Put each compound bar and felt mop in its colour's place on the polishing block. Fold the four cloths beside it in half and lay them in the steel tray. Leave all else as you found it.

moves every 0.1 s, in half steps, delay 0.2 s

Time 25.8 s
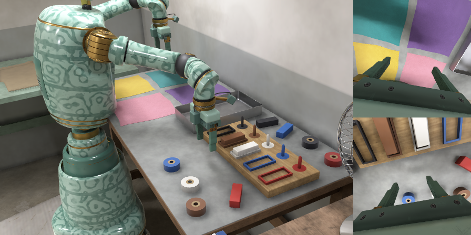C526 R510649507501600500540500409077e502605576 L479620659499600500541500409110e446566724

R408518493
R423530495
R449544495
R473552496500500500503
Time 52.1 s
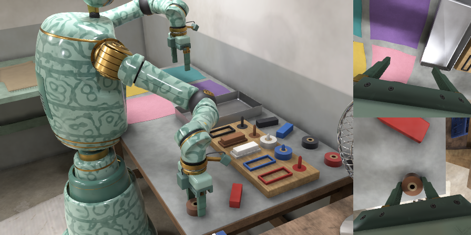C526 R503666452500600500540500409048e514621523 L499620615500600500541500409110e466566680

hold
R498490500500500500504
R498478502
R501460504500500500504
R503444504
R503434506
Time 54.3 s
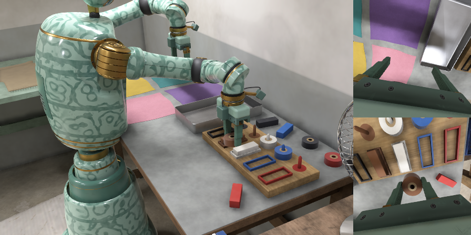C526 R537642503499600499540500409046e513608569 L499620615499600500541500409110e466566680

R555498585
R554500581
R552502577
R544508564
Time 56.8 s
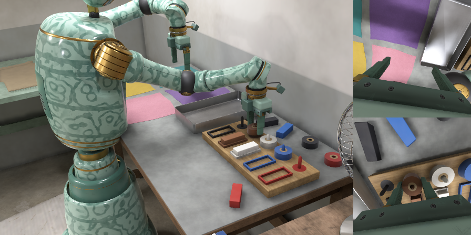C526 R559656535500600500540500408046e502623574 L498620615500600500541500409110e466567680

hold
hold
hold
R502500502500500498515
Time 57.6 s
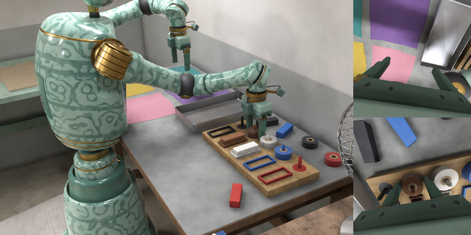C526 R559658536500600500540500408061e502625573 L499620615499600500541500409110e466566680

R498492500
R498484500
R498472500
R500462500
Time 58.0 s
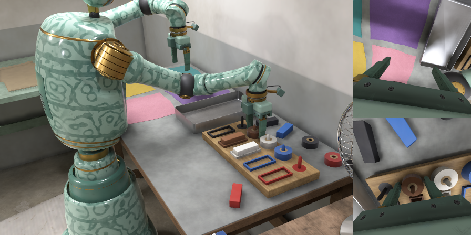C526 R559656536500600500540500408061e502624574 L499620615499600500541500409110e466566680

R500454500
R500454500
R498470500
R498488500
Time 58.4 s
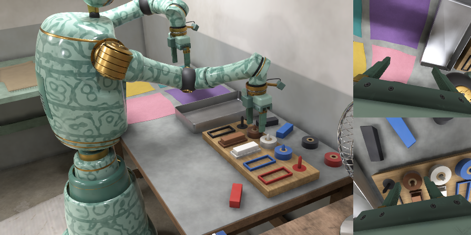C526 R559648535500600500540500408061e505617577 L499620615499600500541500409110e466566680

hold
hold
R492492489500496500500
R482486476500492500500
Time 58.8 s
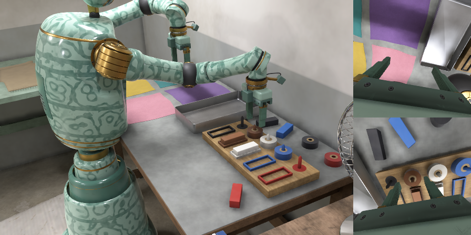C526 R559647535500600500541500409061e505615577 L499620615499600500541500409110e466566680

R471484452500484500500
R463486428500476502500
R463494410500470502500
R464504402500466500497
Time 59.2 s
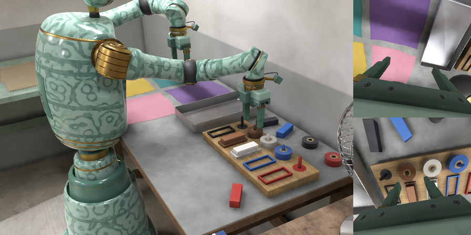C526 R554644526500600500550500413061e507611577 L499620615500600500541500409110e466566680

R465508400500466500500
R467508400500466500500
R468508402498466500500
R468510402498466500500
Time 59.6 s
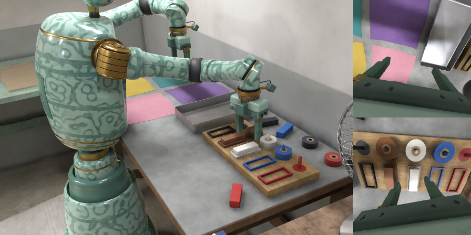C526 R547645506500600501570500428061e514608567 L499620615500600500541500409110e466566680

R468508402500466500500
R465508400500466500500
R465508400498466500500
R468510402498466500500
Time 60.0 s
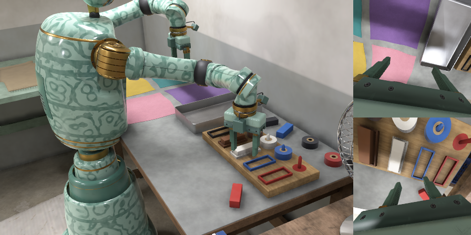C526 R539648483500600501587500450058e519606552 L499620615500600500541500409110e466566680

R468514406498468500500
R471522413500470500500
R479536436500478500500
R489550463498488500500
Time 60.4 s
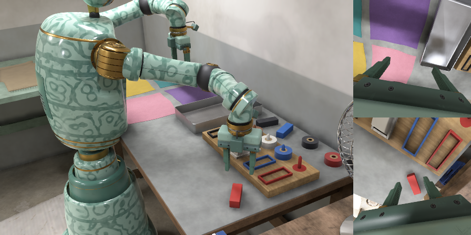C526 R533652464500600501596500471058e521605536 L499620615500600500541500409110e466566680

R496556486
R497550496
R498536500
R500524500500500498500
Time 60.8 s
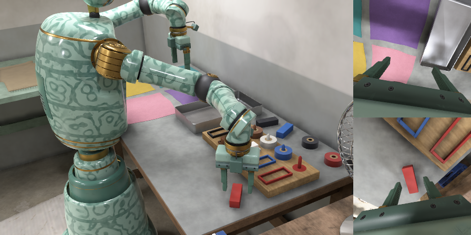C526 R532662461499600500597501474058e519612531 L499620615499600500541500409110e466566680

hold
hold
R498500500
R498500500500500500460
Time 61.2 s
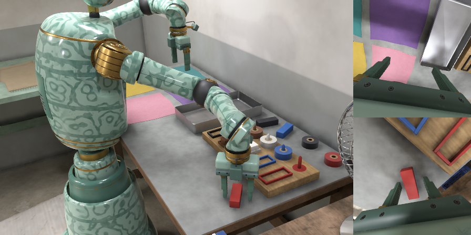C526 R532665461500600500597500474058e518615531 L499620615500600500541500409110e466566680

R498500500500500500460
R498498500500500500460
R498498500500500500490
R500498500500500500490
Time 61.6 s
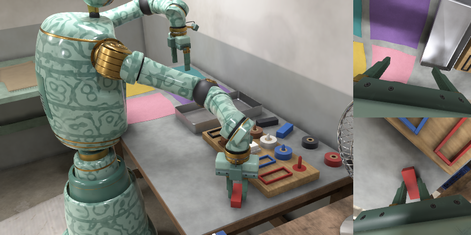C526 R532665461500600500597500474027e517615531 L499620615499600500541500409110e466566680

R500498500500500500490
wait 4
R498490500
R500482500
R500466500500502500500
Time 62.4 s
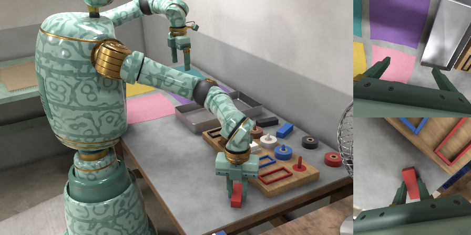C526 R532665461500600500597500474027e518614531 L499620615499600500541500409110e466566680

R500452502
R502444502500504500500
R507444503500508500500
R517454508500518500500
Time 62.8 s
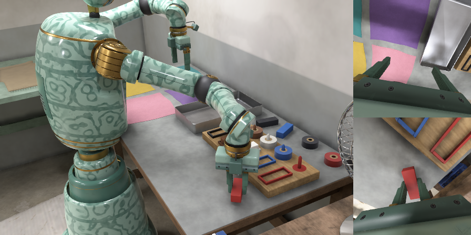C526 R533658461500600500596500473028e520609532 L499620615499600500541500409110e466566680

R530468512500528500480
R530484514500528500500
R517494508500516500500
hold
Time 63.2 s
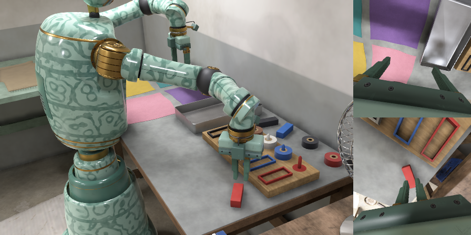C526 R537649463500600500591500459000e521605533 L499620615500600500541500409110e466566680

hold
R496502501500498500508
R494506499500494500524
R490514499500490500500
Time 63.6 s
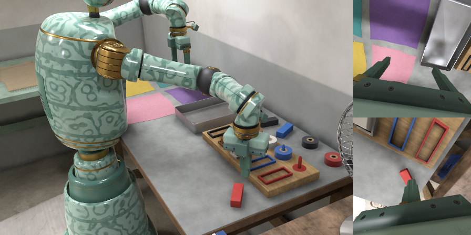C526 R538649464500600500589500455000e521605533 L499620615500600500541500409110e466566680

R484520498500486500520
R482526499500484500500
R482530499500482500506
R486536498502486500500
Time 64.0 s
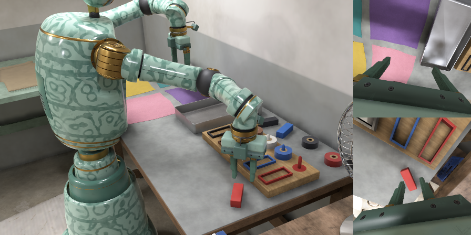C526 R536653463500600500593500462044e520608533 L499620615499600500541500409110e466566680

R492540499502492500500
R496540499500496500500
R498536500
R498526500
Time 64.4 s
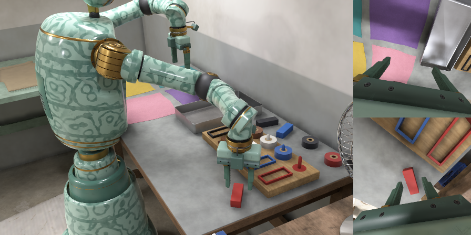C526 R534661463500600501595500470050e519613533 L499620615500600500541500409110e466566680

R500518500
hold
hold
hold
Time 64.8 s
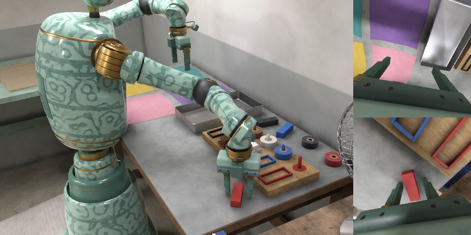C526 R534666463500600500596500471050e517616533 L499620615500600500541500409110e466566680

R498498500500500500460
R498498500500500500460
R500498500500500500467
hold
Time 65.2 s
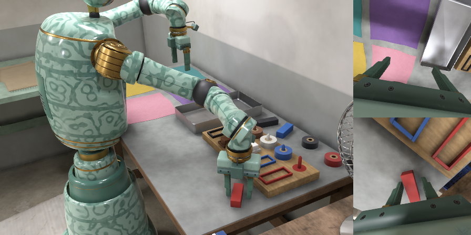C526 R534666463500600500596500471027e517616533 L499620615500600500541500409110e466566680

hold
hold
R498494500
R498486500
R498472500500502500500
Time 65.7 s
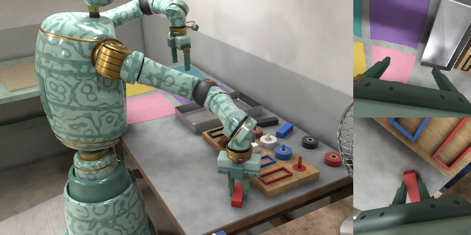C526 R534666463500600500596500471027e517615533 L499620615499600500541500409110e466566680

R498462500500504500500
R498456500
R500454500500504500500
R510458503500512500500
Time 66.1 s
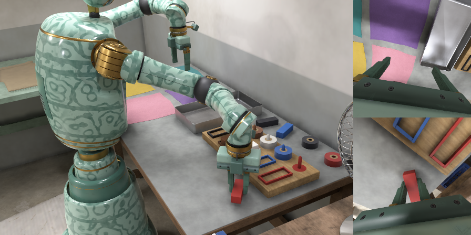C526 R533660463500600500595500469027e519611533 L499620615499600500541500409110e466566680

R519464507500522500500
R530478512500528500500
R536490513500532498500
R538498515500534498500
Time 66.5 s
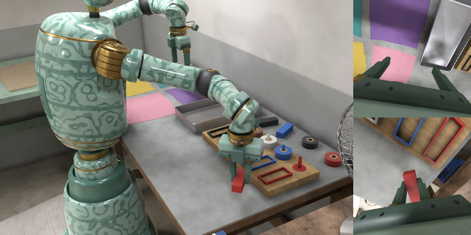C526 R536652464500600500591500459027e521607534 L499620615499600500541500409110e466566680

R538498515500536500500
R537498515500536500500
R536496513500534498500
R536498513500534498500
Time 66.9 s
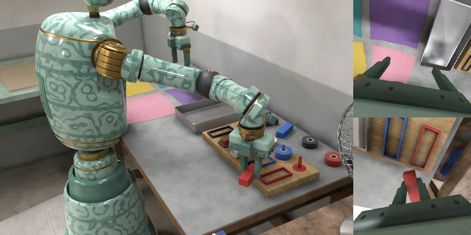C526 R544651467499600500578501438027e520609533 L499620615500600500541500409110e466566680

R538498513500534498500
R538498515500534500500
R540500514500534500500
R538504515500530498500
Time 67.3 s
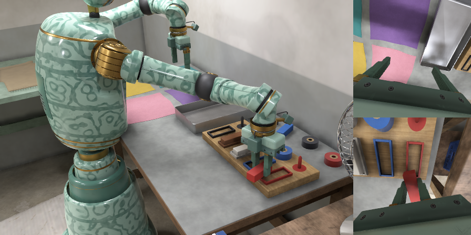C526 R553651470499600500558500418027e519611532 L499620615500600500541500409110e466566680

R536508513500524498500
R526508512500516498500
R515506508500508498500
R507502503
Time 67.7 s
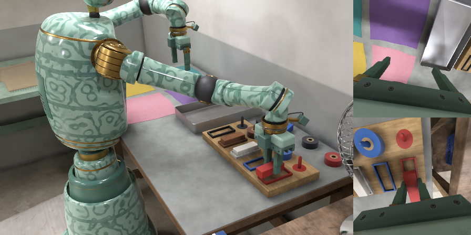C526 R561653473499600500542500409027e519612530 L499620615500600500541500409110e466566680

hold
hold
hold
R502498502
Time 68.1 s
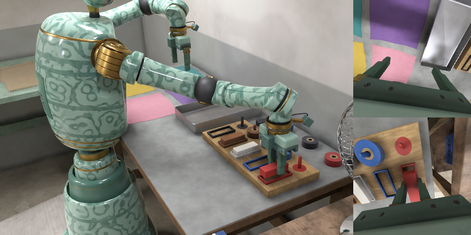C526 R562653474500600500542500409027e518612529 L499620615499600500541500409110e466566680

R505500503
R507506505
R507510505
R503512504
R500514502
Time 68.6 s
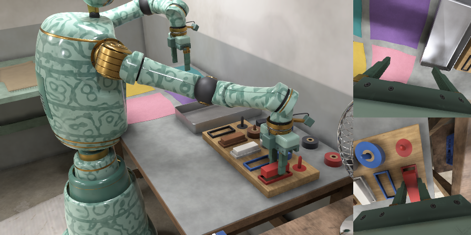C526 R563655475500600500542500409027e518613529 L499620615499600500541500409110e466566680

R500512500
R500508500
hold
hold
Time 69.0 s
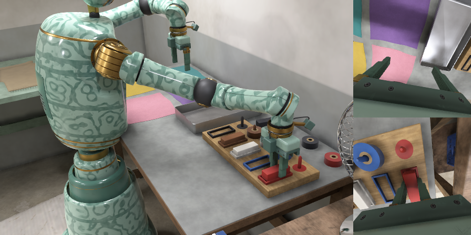C526 R563657475500600500542500409027e518614529 L499620615500600500541500409110e466566680

R500502500500500500519
hold
hold
hold
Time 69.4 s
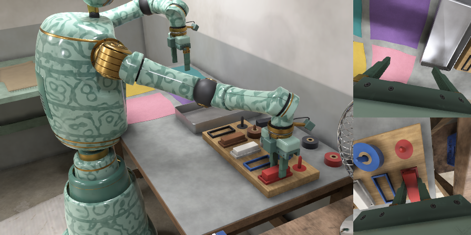C526 R564657475500600500542500409046e518614529 L499620615499600500541500409110e466566680

R498494500
R498484500
R498468500
R498448500
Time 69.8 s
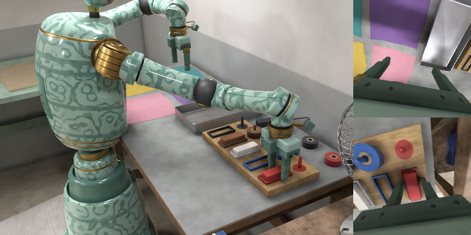C526 R564656475500600500542500409046e518613529 L499620615499600500541500409110e466566680

R497432507
R496420515
R494412525500500502505
R489408536500502502500
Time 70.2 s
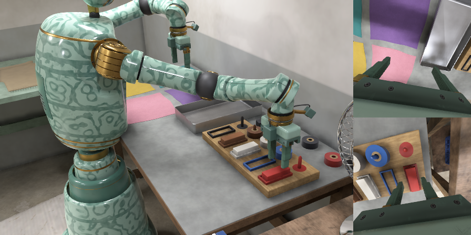C526 R563643476501600500542500409046e521606532 L499620615499600500541500409110e466566680

R488408540500502500504
R488410542
R491422534
R494446525
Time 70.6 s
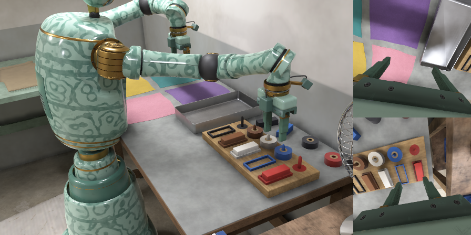C526 R561622485501600500541499409055e524592541 L499620615499600500541500409110e466566680

R496470515
R497488507
R498496500
hold
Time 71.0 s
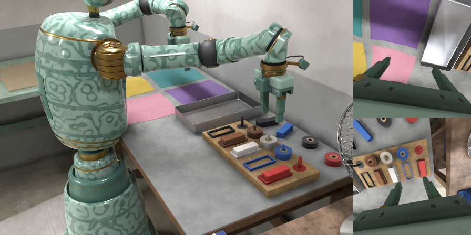C526 R560617487500600500541499409055e524586545 L499620615499600500541500409110e466566680

hold
R498500500500502502500
R497498496498504502500
R495496493494506503500
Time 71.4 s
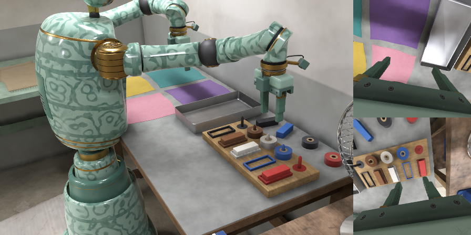C526 R560617487500600500540500409055e524586544 L499620615500600500541500409110e466566680

R490494487491508505500
R485492482487512508500
R482490476481516511500
R480486473475520512500
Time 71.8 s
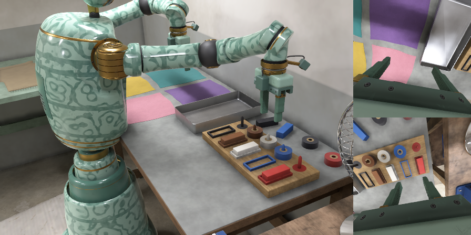C526 R558616484495600492534495406055e524587544 L499620615500600500541500409110e466566680

R477480469469522512500
R474474463466522513500e498536486
R471468456464518513500e497540478
R466458448460510516500e497540476
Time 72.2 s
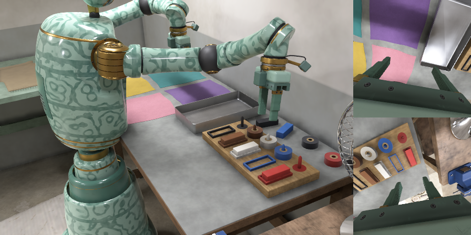C526 R554612478485596475522479405055e523592542 L499620615500600500541500409110e466566680

R464446445456502518500e494540473
R462434445453496521500e491544467
R462422447451490527500e488546461
R463412455450486533500e487548455
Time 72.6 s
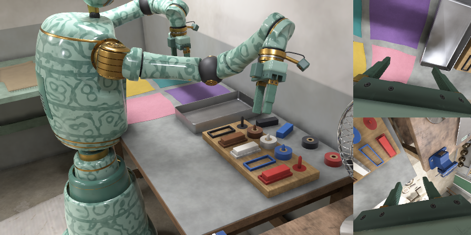C526 R547602467472581448523453415055e522601537 L499620615500600500541500409110e466566680

R467400468447484540500e483548452
R474394488444482544500e479548451
R483392509443482551500e474548447
R497394533440484557500e471548441
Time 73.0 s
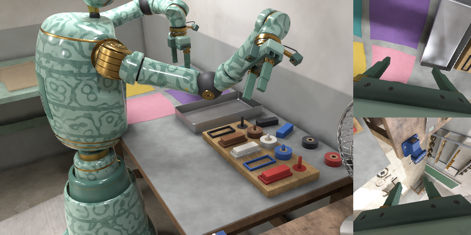C526 R541582460463547420547435440055e519610527 L499620615499600500541500409110e466566680

R510402557438486563500e467544440
R522416582437488570500e463542439
R531436605434492574500e458538435
R540464626430494577500e454536432
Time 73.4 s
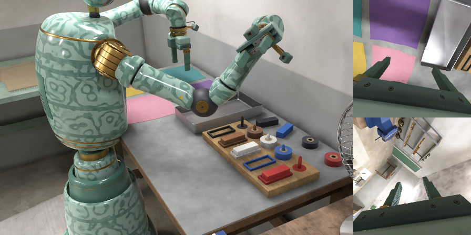C526 R543561474466484407583448478055e512619516 L499620615499600500541500409110e466566680

R547496643427498579500e450530430
R546522665416504579500e448522431
R532520693398508561500e455510440
R514500706387502528500e474500461
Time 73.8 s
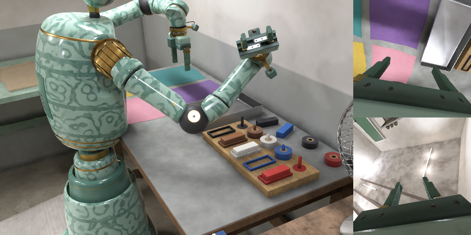C526 R551560500488432428599488495055e502626502 L499620615499600500541500409110e466566680

R505488703390490506500e493494483
R510496697397484499500e503490493
R520518691400484504500e508488497
R533548683401486514500e506488497
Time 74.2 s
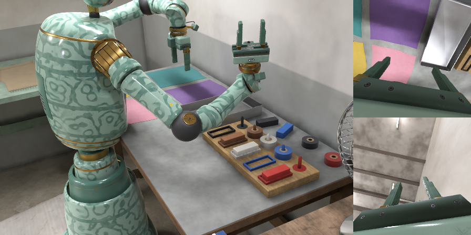C526 R554559542499400495600499502055e500626498 L499620615499600500541500409110e466566680

R546576667404492524500e506488497
R561588645413500531500e508486497
R570584619427508537500e514482500
R573564599441512541500
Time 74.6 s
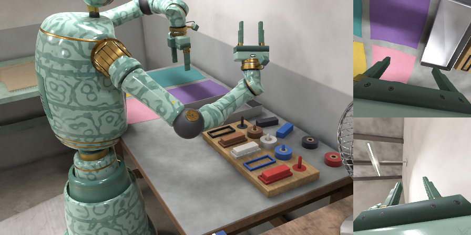C526 R563573577511418557599516505055e501624499 L499620615500600500541500409110e466566680

R567540585453514541500
R554524579460514542500e529458508
R541520575462512542500e531452508
R528528569459510540500e529450508
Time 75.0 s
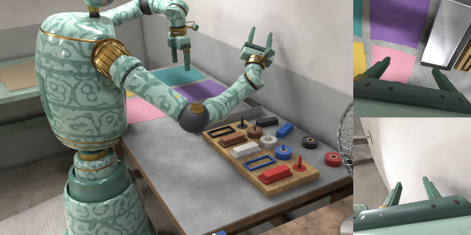C526 R577584598538453580588545485055e506618501 L499620615500600500541500409110e466566680

R516542566457508541504e528450512
R511568577452504542500
R504596582448498544500
R512508512498500502500 B500500500
